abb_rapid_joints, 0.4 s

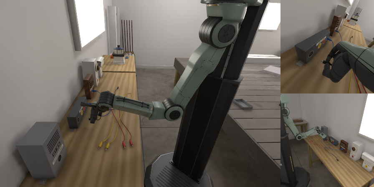R joints 41 14 94 -36 -86 88, 441 -469 44, 27 -21 -94, -60 -80 1, 0, tips 22 41 129, 25 66 131, 8 54 75, -14 51 67. Torso joints 651. Base. Camera 784 193 627, -67 -57 -49, -66 75 4
MoveAbsJ [41.0,14.3,93.9,-35.8,-85.9,87.8], vmax, fine, tool0;
g_MoveTo 0.4;
Set_thumb [22.3,40.9,128.5];
Set_index [25.5,66.4,131.0];
Set_middle [8.0,54.3,75.3];
Set_ring [-13.6,51.4,67.4];
Set_torso [651.0];
Set_base [0.0,0.0,0.0];

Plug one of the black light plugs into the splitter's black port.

MoveAbsJ [39.8,17.3,89.0,-39.1,-90.1,96.6], vmax, fine, tool0;
g_MoveTo 0.0;
Set_thumb [24.3,47.7,125.9];
Set_index [26.0,59.9,127.5];
Set_middle [8.0,54.3,75.2];
Set_ring [-13.6,51.4,67.3];
